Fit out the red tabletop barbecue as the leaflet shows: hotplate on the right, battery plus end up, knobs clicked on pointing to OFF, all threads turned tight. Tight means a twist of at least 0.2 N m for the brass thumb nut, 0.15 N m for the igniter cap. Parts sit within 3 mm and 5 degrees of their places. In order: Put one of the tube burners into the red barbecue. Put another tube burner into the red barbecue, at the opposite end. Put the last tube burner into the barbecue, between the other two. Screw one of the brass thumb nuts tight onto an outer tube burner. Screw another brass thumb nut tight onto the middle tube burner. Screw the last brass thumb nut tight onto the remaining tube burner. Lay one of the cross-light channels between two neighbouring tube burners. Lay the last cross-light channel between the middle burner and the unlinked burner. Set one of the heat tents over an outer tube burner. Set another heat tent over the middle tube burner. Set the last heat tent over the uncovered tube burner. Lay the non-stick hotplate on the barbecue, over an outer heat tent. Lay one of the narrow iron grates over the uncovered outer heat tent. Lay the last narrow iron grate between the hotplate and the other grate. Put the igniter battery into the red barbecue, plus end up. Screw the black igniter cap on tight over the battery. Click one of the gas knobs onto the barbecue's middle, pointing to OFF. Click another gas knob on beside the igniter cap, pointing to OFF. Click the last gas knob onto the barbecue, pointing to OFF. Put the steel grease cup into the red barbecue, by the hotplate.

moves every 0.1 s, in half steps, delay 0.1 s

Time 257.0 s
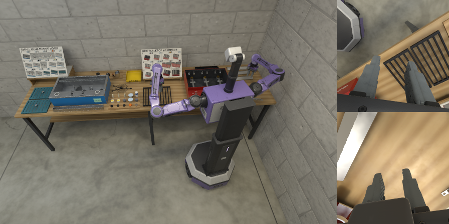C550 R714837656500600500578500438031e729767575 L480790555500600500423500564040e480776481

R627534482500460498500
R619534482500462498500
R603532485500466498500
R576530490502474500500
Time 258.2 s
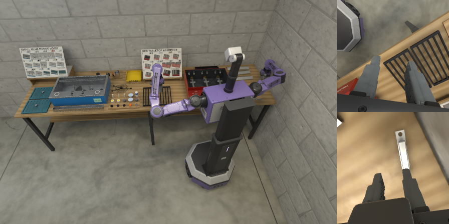C550 R746848652500600500595500468031e730771572 L480790555500600500423500564040e480776481

R520506481500496500500
R526538473
R521570476e498518500
R512578489e491518514
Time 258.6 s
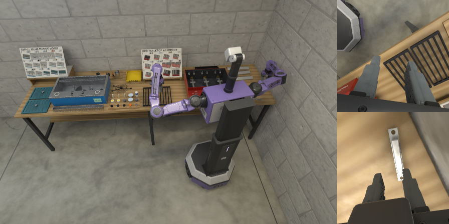C550 R749851648500600500595500470031e732772570 L480790555500600500423500564040e480776481

R503570497e488520519
R500552500
R500536500
R500524500
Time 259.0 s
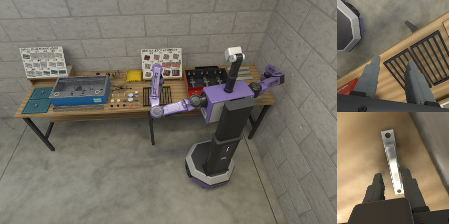C550 R750862648500600500595500470031e730775573 L480790555500600500423500564040e480776481

hold
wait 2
R498500500
hold
hold
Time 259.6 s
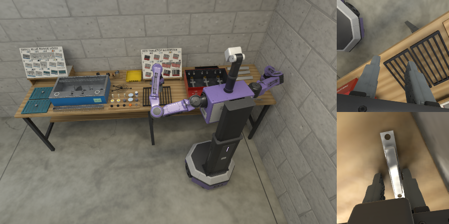C550 R750865648500600500595500470031e729775574 L480790555500600500423500564040e480776481

hold
R500500500500500500477
hold
hold
hold
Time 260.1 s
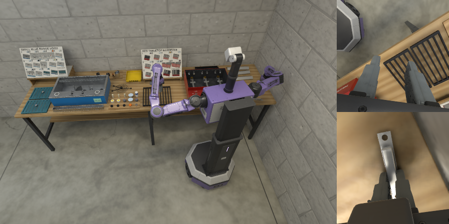C550 R750865648500600500595500470013e729775574 L480790555500600500423500564040e480776481

R500490500
R500474500500500500495
R500444500500498500504
R500410498
R489384498500496500500
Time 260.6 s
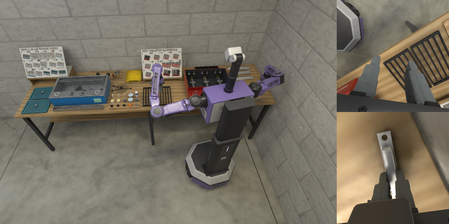C550 R750861648500600500596500470013e730774572 L480790555500600500423500564040e480776481

R473374498498492500500
R446382499498482500500
R418402499498472499500
R391428499498462500500
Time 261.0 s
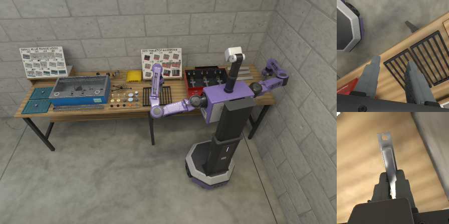C550 R746841648500600501597500475013e734772566 L480790555500600500423500564040e480776481

R374452499498456500500
R366470499498454500500
R362480498498452500500
R360484499500452500500
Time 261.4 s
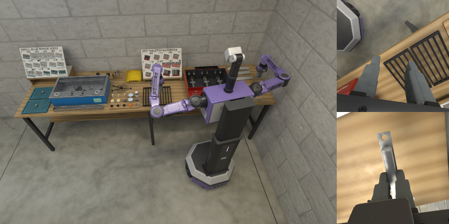C550 R727830648501600500600499499013e735771564 L480790555500600500423500564040e480776481

R358484499500452502500
R360486499500452502500
R360484499499452502500e476486545
R362486498498452500500
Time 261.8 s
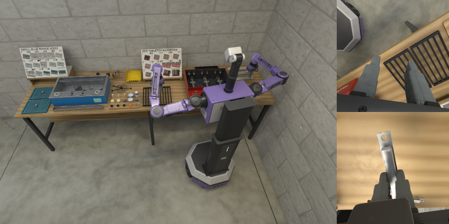C550 R703828648501600501596499527013e732768569 L480790555500600500423500564040e480776481

R360484499498452500500
R362484498500452500500
R362484498500452502500
R362484498500452502500e445482561
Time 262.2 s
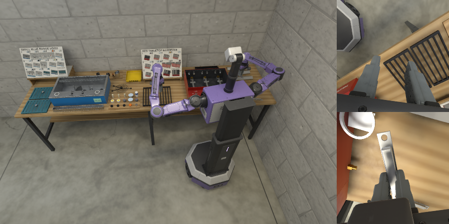C550 R679825647501600500585499553013e726765578 L480790555500600500423500564040e480776481

R362484498500452502500e437484562
R362484498500452500500e429482562
R364484498500452500500e424482559
R364482498500454502500e417482557
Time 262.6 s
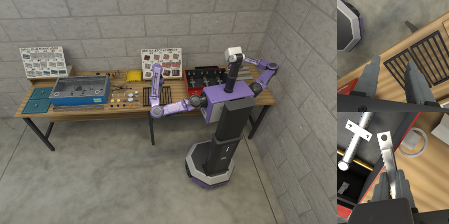C550 R655822647500600500566500575013e715761589 L480790555500600500423500564040e480776481

R364484500500454502500e410488554
R362484500500454502500e405492550
R362484500500452502500e394496548
R362482500500452502500e390498541
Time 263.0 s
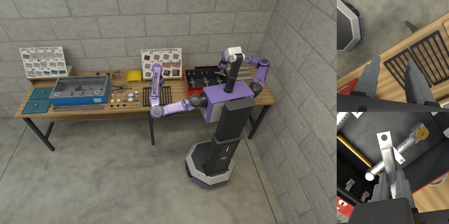C550 R631820647500600500542500591013e699759599 L480790555500600500423500564040e480776481

R364484498500452502500e389500533
R364488498502454501500e383504526
R366498499502454501500e381510518
R383520499500460502500e392520512
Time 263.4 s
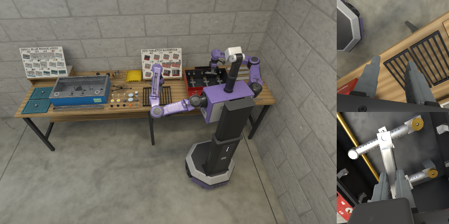C550 R607817647500600499514501599013e680758605 L480790555500600500423500564040e480776481

R416548502500470500500e419536507
R453562501500484502500
R482554502502492501500
R497532503502498501500
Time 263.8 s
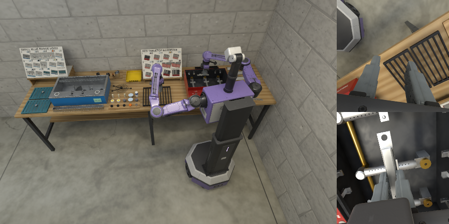C550 R590823646501600499494501600013e664763607 L480790555500600500423500564040e480776481

R502514501
hold
hold
hold
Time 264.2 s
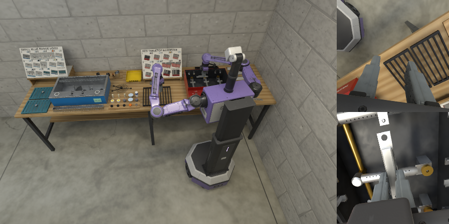C550 R590827646500600500493500600013e663765607 L480790555500600500423500564040e480776481

hold
hold
hold
R494514499
R485530499
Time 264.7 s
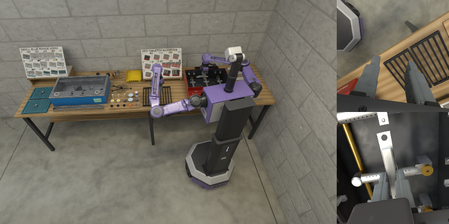C550 R590827646500600500493500600013e664765607 L480790555500600500423500564040e480776481

R475556498
R470568497500502500500
R477566497e473538498
R487550497
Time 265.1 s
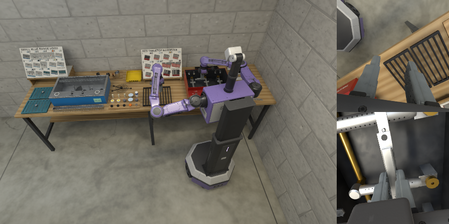C550 R586837646500600499494501600013e659769607 L480790555500600500423500564040e480776481

R496534499
R500522500
hold
R500510500
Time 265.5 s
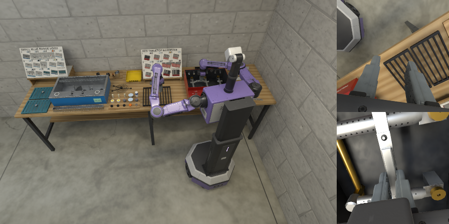C550 R585843646500600500494500600013e657773607 L480790555500600500423500564040e480776481

hold
R500500500500500500500
hold
R500500500500500500513
hold
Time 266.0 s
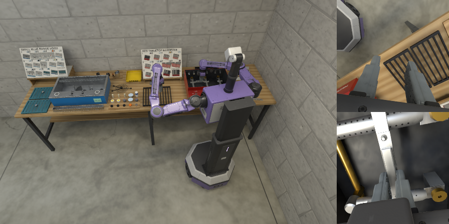C550 R585843646501600500494500600013e657773607 L480790555500600500423500564040e480776481

hold
hold
R502498501
R502484500
R504464499
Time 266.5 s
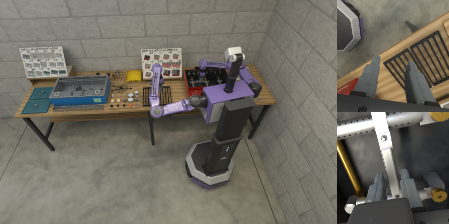C550 R585843646501600500494500600026e657773607 L480790555500600500423500564040e480776481

R517434494
R538414487e548456505
R571420477500502500500e589454501
R599440468498504500500e611468498
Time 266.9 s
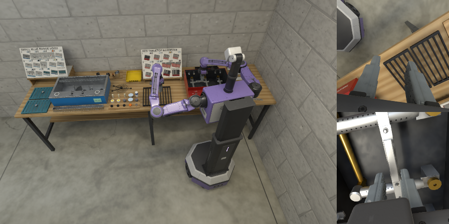C550 R587834645500600500494500600026e661768607 L480790555500600500423500564040e480776481

R621466463498506500500e631472487
R628482459e633484478
R630492459500504498500e628490469
R631496456500504498500e626500459
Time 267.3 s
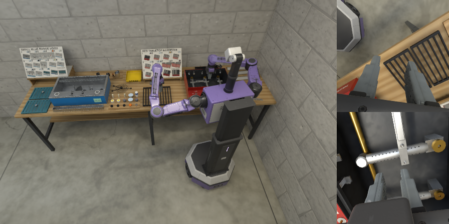C550 R605826639499600500497500600026e682763606 L480790555500600500423500564040e480776481

R631496456498506499500
R631496456498506499500
R630494459498506499500
R629496457
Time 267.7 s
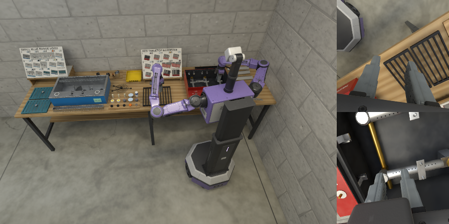C550 R628825632499600501500499600026e704763597 L480790555500600500423500564040e480776481

R629494457498504499500e604520411
R631494456498504499500
R632496458498506499500
R632496458
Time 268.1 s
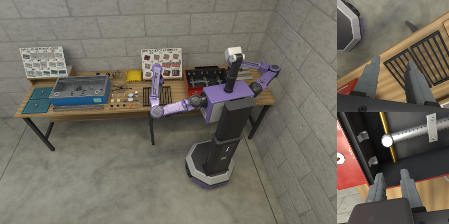C550 R650824625499600500502500600026e723765582 L480790555500600500423500564040e480776481

R629496457500504498500
R629496457500504498500
R629496457500506498500
R632494458498506499500
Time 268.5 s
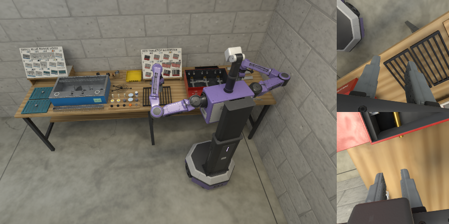C550 R672823618499600501505499600026e736771562 L480790555500600500423500564040e480776481

R632494458498506499500e522534379
R632496458
R631498456500504498500
R629504457500504498500
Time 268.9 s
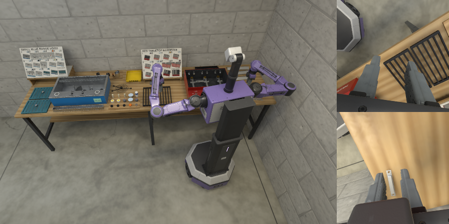C550 R694822611499600500508500600026e740777541 L480790555500600500423500564040e480776481

R626520458500506498500
R616546462
R591580470500504498500
R565604480
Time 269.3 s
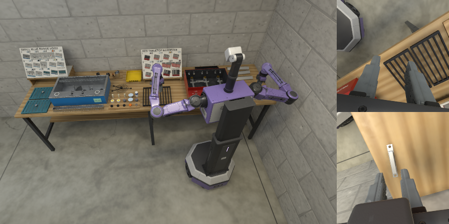C550 R716825603499600501511500599026e739783524 L480790555500600500423500564040e480776481

R536610487500502498500
R517600494e489532488
R506572499e493524496
R502546500e494520499
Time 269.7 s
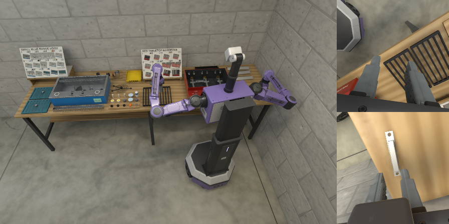C550 R724842601499600500512500599026e736790518 L480790555500600500423500564040e480776481

R500520500
hold
hold
R500500500
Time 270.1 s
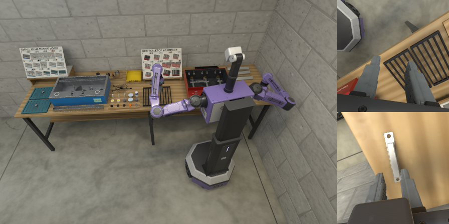C550 R724848601500600500512500599026e736792518 L480790555500600500423500564040e480776481

hold
R502500500
R506492501
R511490502
R513516503
R513552501
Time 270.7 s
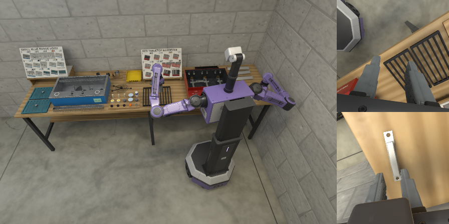C550 R725847601500600500512500599026e736792517 L480790555500600500423500564040e480776481

R511576502
R506576501500498500500e493524504
R502562500
R500548500
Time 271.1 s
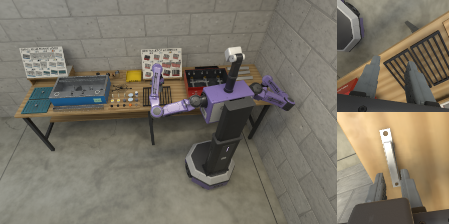C550 R727857601500600500512500599026e735794518 L480790555500600500423500564040e480776481

R500532500
R500522500
R500512500
hold
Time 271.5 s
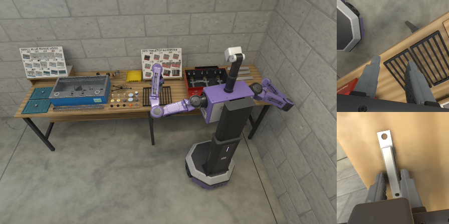C550 R727864601500600500511500599026e735796519 L480790555500600500423500564040e480776481

hold
hold
R500500500500500500482
hold
